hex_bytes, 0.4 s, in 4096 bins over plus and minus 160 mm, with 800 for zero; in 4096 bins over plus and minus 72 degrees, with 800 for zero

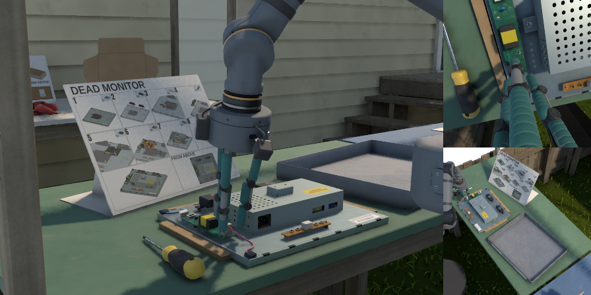R 11 306 894, -10 98 14, 40 -9 91, 30. Base. Camera 362, 0 20 98, 100 0 0

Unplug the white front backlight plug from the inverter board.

7FE8028538057FC800C4E800800800
